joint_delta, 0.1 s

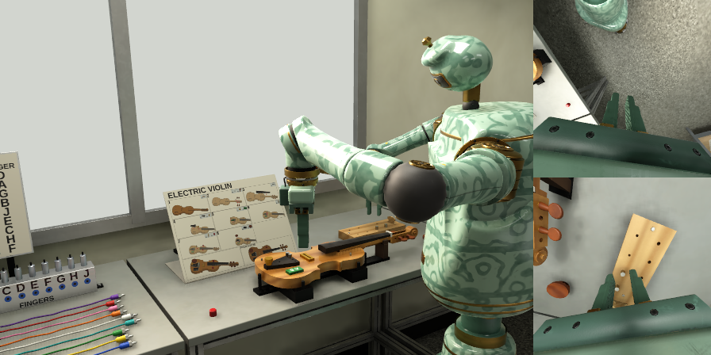R joints 91 103 -111 102 -116 77 -94, 267 -579 106, -1 1 -100, 95 -30 -2, 27. L joints 105 63 -87 114 141 -122 98, 419 300 314, 0 0 -100, -7 100 0, 13. Torso joints 367. Base. Camera 292 1284 684, 19 -95 -23, -98 -19 -3

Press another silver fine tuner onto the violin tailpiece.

R490496476461525461493500 L499499500499499500500500 B500500500
